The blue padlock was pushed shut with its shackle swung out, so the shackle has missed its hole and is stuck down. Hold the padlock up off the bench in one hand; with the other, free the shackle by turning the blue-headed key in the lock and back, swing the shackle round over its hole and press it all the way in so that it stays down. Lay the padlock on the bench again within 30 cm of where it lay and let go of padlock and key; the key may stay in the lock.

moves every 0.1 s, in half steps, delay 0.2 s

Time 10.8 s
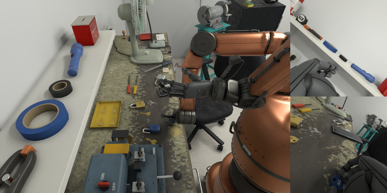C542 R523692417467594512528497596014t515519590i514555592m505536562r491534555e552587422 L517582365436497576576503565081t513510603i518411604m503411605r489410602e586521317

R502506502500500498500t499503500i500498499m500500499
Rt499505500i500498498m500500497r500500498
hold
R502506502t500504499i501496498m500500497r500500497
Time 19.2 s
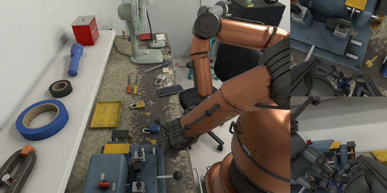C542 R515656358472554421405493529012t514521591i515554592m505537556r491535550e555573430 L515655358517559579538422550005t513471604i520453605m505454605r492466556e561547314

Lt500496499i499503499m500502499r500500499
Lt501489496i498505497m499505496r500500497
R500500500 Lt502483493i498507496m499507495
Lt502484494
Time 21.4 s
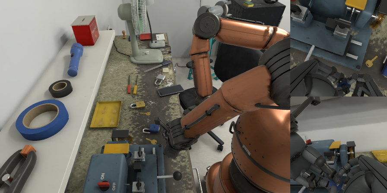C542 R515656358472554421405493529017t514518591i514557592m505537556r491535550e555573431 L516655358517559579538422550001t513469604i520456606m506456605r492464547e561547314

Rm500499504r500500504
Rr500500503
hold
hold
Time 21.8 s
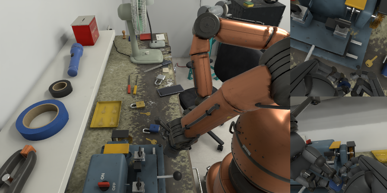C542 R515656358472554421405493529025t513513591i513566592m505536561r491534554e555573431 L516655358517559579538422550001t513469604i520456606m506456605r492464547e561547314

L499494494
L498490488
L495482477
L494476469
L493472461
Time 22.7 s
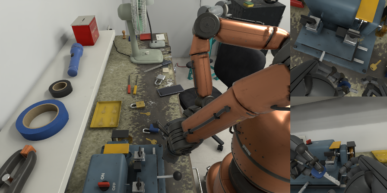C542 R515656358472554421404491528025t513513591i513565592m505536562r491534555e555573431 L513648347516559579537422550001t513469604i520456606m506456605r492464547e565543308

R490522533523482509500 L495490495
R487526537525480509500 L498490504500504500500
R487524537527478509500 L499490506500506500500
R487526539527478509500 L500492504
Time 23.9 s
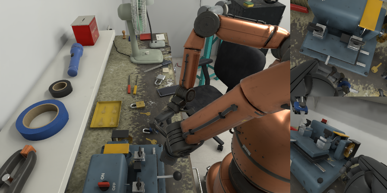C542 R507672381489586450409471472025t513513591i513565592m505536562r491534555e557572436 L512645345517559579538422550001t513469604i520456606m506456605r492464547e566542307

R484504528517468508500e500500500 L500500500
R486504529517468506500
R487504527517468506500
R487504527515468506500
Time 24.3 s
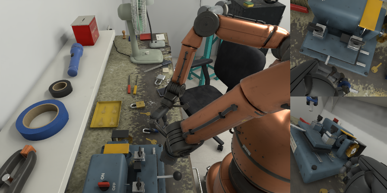C542 R504673388495591459420472448025t513513591i513565592m505536562r491534555e557572436 L512645345517559579538422550001t513469604i520456606m506456605r492464547e566542307

R486504529515466506500
R486504529517466506500
R487504527517468506500
R487504527517468506500
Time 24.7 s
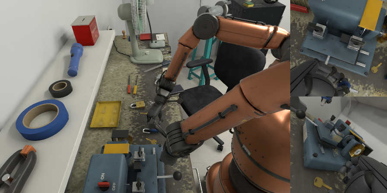C542 R501675395499595470437476426025t513513591i513565592m505536562r491534555e556574432 L512645345517559579538422550001t513469604i520456606m506456605r492464547e566542307

R486504529517468506500
R488506529517468506500
R489504527515468506500
R489504523513470506500
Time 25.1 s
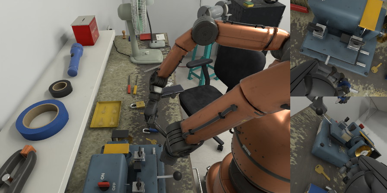C542 R498676402501598483457485411025t513513591i513565592m505536562r491534555e554577427 L512645345517559579538422550001t513469604i520456606m506456605r492464547e566542307

R489504521513476506500
R492502515509482505500
R497502510506488503500
hold
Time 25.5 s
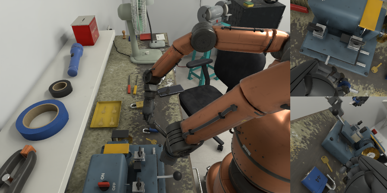C542 R496677407499600493477493403025t513513591i513565592m505536562r491534555e553581424 L512645345517559579538422550001t513469604i520456606m506456605r492464547e565542307

hold
hold
Rt500500501i500501501m500500501
Rt500496506i501506507m499501510
Rt502488512i502515512m499511528
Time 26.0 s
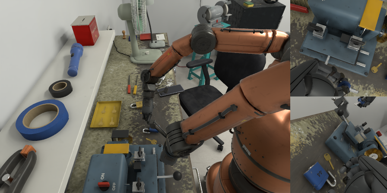C542 R496677408499600495480495402025t513513591i513566592m505536562r491534555e552582424 L512645345517559579538422550001t513469604i520456606m506456605r492464547e565542307

Rt501481512i504520511m499537540
Rt501480507i506516506m501549533
Rt499488502i503507501m501539516
Rt498495499i503502499m501524502
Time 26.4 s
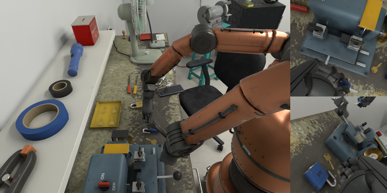C542 R496677408499600495480495402068t515495604i517587605m504565603r491534555e552582424 L512645345517559579538422550001t513469604i520456606m506456605r492464547e565542307

Rt498498499m500510499
hold
hold
hold
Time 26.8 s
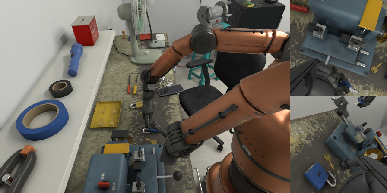C542 R496677408499600495480494402081t513490603i519586605m505589605r491534555e552582424 L512645345517559579538422550001t513469604i520456606m506456605r492464547e565542307

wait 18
R507504495t500504501i501500500m500497500
R513510490502502500500t500511502i500490500m500488500
R518516484m500488500
R518520482500502500500m500495500
R514522488t500505500m500497500
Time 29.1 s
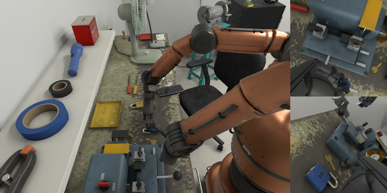C542 R497679407499600495479495402073t513495604i520580606m505582605r491534555e552581423 L512645345517559579538422550001t513469604i520456606m506456605r492464547e565542307

R506524497m500498500
R502524500t500512501i500495501m500492500r500500499
R500524500t500504500i500498500m500498500r500501500
R500518500t500499500i501501500m500501500r500500501
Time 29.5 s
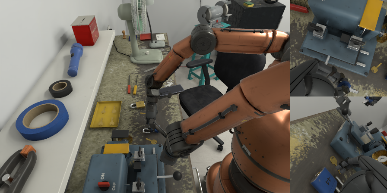C542 R500684404499600495479495402062t513502605i519576605m505577605r491534555e552584423 L512645345517559579538422550001t513469604i520456606m506456605r492464547e565542307

R502514500t500495499r500500501
hold
Ri500501500
hold
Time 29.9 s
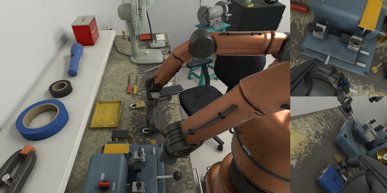C542 R500688404499600495479495402060t513503605i520576605m505576605r492534556e552587423 L512645345517559579538422550001t513469604i520456606m506456605r492464547e565542307

R500500500
Rt501507500i497494500m498494500
Rt503520500i498489500m498500500
Rt501517501i500495501m499498500
Rt501515501i501495501m499491500
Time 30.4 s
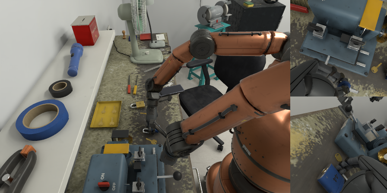C542 R500688404499600495479495402051t513509605i518571606m504574605r492534556e552587423 L512645345517559579538422550001t513469604i520456606m506456605r492464547e565542307

Rt501515499i502495501m499495502
Rt500519498i502495501m497495502
Rt500523496i502494501m498494502
Rt499523495i502494501m498494502 Lt503485495
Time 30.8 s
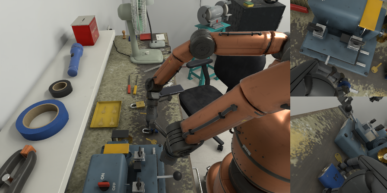C542 R500688405499600495479495402040t514519606i520571607m503571607r492534556e552587423 L512645345517559579538422550001t513469604i520456606m506456605r492464547e566542307

Rt499523495i501495501m498494502
Rt498523494i500493501m499493501
Rt498523494m500491500
hold
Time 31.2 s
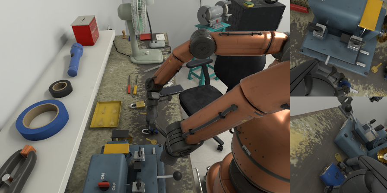C542 R500688405499600495479495402039t513524606i522576607m500575610r492534556e552587423 L512645345517559579538422550001t514470604i520456606m506456605r492464547e566542307

hold
R500498500 L500498502502496500500
R500494500 L499498506504492500500
R500488500 L500498512508484503500
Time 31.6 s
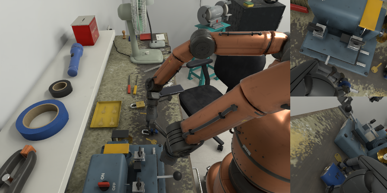C542 R500688404499600495479495402039t511524606i521576608m501575610r492534556e552586423 L511645345516558579537422550001t514470604i520456606m506456605r492464547e566542307

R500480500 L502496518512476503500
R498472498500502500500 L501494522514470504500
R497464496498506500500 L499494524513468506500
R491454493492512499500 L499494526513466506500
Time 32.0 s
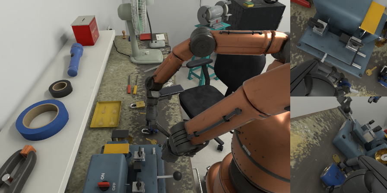C542 R500684404499600495478495402039t510525606i522576608m500576610r492534556e552583423 L511644349502552585531419549001t514470604i520456606m506456605r492464547e567541305

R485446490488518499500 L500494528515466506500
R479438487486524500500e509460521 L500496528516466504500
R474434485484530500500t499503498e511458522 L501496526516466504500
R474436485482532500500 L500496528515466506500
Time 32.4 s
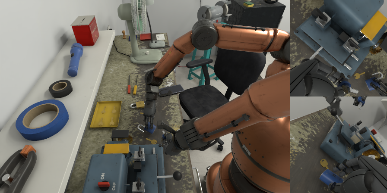C542 R496673402498599488466488407013t511541602i521567608m501567609r492534556e554575425 L510643355477542588521414547001t514470604i520456606m506456605r492464547e567542301

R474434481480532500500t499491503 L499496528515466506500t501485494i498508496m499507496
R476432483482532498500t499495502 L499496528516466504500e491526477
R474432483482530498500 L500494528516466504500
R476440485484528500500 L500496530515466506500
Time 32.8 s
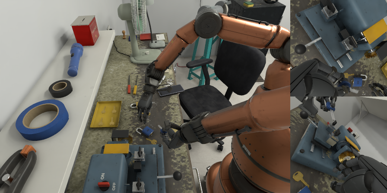C542 R490659398494597476445477420019t510534604i521567608m501565609r492534556e557565428 L509642361454531583513410541001t514469604i521456605m506456605r492464547e566547295

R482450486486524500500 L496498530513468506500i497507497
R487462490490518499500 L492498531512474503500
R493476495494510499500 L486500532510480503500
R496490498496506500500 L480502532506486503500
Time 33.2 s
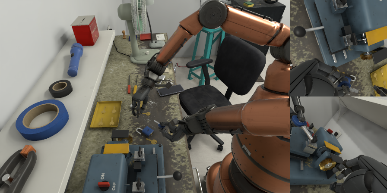C542 R486648395490594467431469434020t509534604i521567608m501565609r492534556e559559429 L507641367435522573507406534001t513469604i520455605m506456605r492464547e562554295

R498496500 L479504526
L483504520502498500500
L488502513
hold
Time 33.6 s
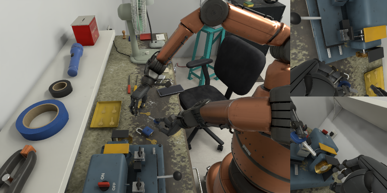C542 R485646394489593466429468437020t509534604i521567608m501565609r492534556e560558429 L503641373430519569506405532001t514469604i520455605m506456605r492464547e559557299

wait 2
L500500500
R502502500t502488501i499497498m504499496
R503510504504498500500t503469500i499509497m504511496
R505522509506498499500t503464500i499517497m504519497
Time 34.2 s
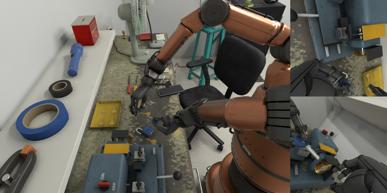C542 R485646394489593466430468436020t510532605i521566608m502564608r492534556e560558429 L502641374430518569506405531001t514469604i520455605m506456605r492464547e558558300

R508542515512498498500
R511564524519496496500
R514578530523496495500
R518586532527496495500
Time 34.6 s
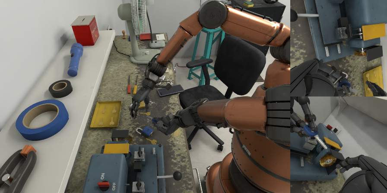C542 R487655398491596474431475432072t513498605i520582605m506582606r492534556e558562428 L502641374430518569506405531001t514469604i520455605m506456605r492464547e558558300

R518582532525494495500
R515570528521496495500
R510552519517498496500
R507530511510498499500
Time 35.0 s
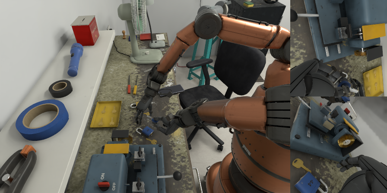C542 R491673405496600491432491427074t513496605i520582605m506583605r492534556e555570426 L502642374430518569506405531001t514469604i520455605m506456605r492464547e558558300

R503514504
R502504502502500500500
hold
hold
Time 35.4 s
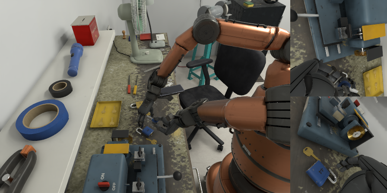C542 R491677407496600496433495426074t513496605i520582605m506583605r492534556e554573425 L502641374430518569506405531001t514469604i520455605m506456605r492464547e558558300

R501502490t500505500i500494500m500495500
R502508480 Lt500485494
R504516470
R502520466i500498500
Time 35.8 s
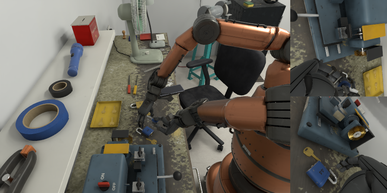C542 R492678405496600496433495426067t513500605i520578605m506580605r492534556e554573425 L502641374430518569506405531001t513469604i520455605m506456605r492464547e558558300

R501520476t500512501i500493501m500494500r500500498
R501522488t500505501i500497501m500498500r500500499
R500524498t500512500i500494500m500494499r500500498
R500524500t500495499i500504500m500502500r500500501
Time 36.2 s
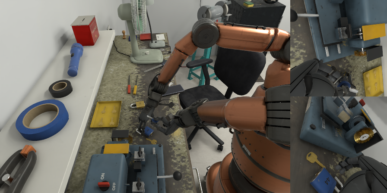C542 R492683400496600496433495426054t513507605i520573606m506575605r492534555e553577423 L502642374430518569506405531001t513469604i520455605m506456605r492464547e558558300

R502520500m500502500
R500514500
R500508500
hold
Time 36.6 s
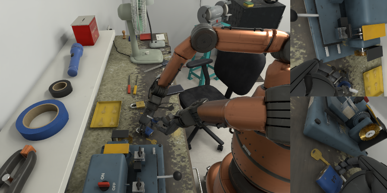C542 R492687400496600496433495426060t513504605i520576606m506576605r492534555e552581423 L502642374430518569506405531001t513469604i520455605m506456605r492464547e558558300

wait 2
Rt502514500i498489500m498490500
Rt502521501i499489501m497493502
Rt501518501i500494501
Rt501517500i501494501m498494502
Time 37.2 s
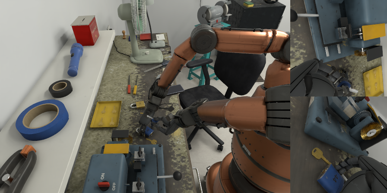C542 R492688400496600496433495426051t513508605i519571606m504572606r492534556e552581423 L502642374430518569506405531001t513469604i520455605m506456605r492464547e558558300

Rt501521498i501494501m498494502
Rt501525495i501494501m498494502
Rt500525495m498493502
Rt499525494m499491500
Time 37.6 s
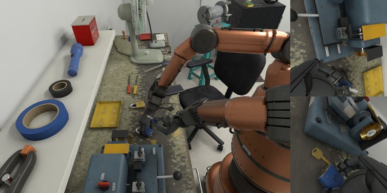C542 R492688400496600496433495426039t515519607i520571607m502570609r492534556e552581423 L502641374430518569506405531001t513469604i520455605m506456605r492464547e558558300

Rt498525494i501491501
Rt497525493
hold
hold
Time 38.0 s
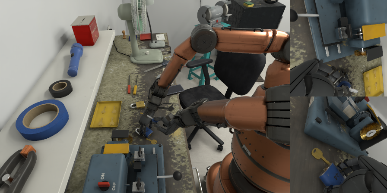C542 R492687400496600496433494426038t514522607i520574608m501573610r492534556e552581423 L502641374430518569506405531001t513469604i520455605m506456605r492464547e558558300

hold
R500496500
R500492500
R500484500e503486506
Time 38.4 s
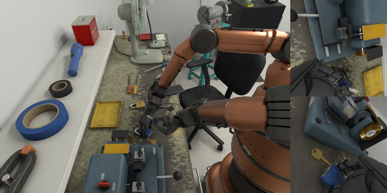C542 R492687400496600496433494426038t512523607i521574608m500573610r492534556e552581423 L502641374430518569506405531001t513469604i520455605m506456605r492464547e558558300

R502478500
R502478500
R500482500500500500500
R500488500
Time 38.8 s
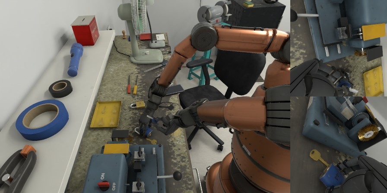C542 R492685400496600496433495426038t510523607i521574608m500574610r492534556e553578424 L502641374430518569506405531001t513469604i520455605m506456605r492464547e558558300

hold
hold
R500498500
Rt499513497i497504499m502503498
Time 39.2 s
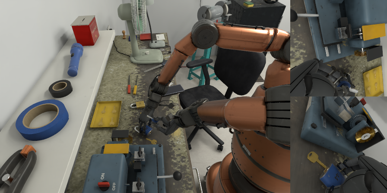C542 R492683400497600496433495426038t510523607i521574608m500574610r492534556e553577424 L502642374430518569506405531001t513469604i520455605m506456605r492464547e558558300

Rt499514497i497502500m503496499
Rt500516496
Rt501516496i499499500m502493500
Rt501517495i499500499m501494499 Li499507498m498509496
Rt501517495i499501499m501494499
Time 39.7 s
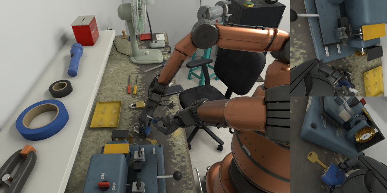C542 R492683400497600496433495426040t509527606i519579607m502579609r492534556e553577423 L502642374430518569506405531001t513469604i520455605m506456605r492464547e558558300

Ri499501499m501494499
Li498507497m501507496
hold
hold
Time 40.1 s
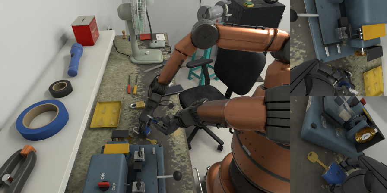C542 R492683400497600496433495426040t510531605i518583606m503583608r492534556e553577423 L502642374430518569506405531001t513469604i521455606m503456605r492464547e558558300

Rt500504498i499497500m501499498
Rt499501499i500492501m500492500 Lm499509495
Rt499500499i500493501
Rt500502499m500492500
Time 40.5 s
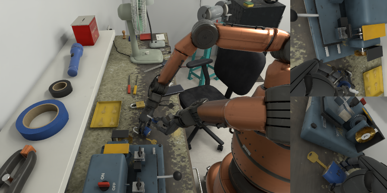C542 R492683400497600496433495426040t510530605i518583605m503584607r492534556e553577423 L502642374430518569506405531001t513469604i520455605m506455605r492464547e558558300

Rt501506498i500497500m500496499
Rt501505499
Rt500503500i500499500
Rt500501500
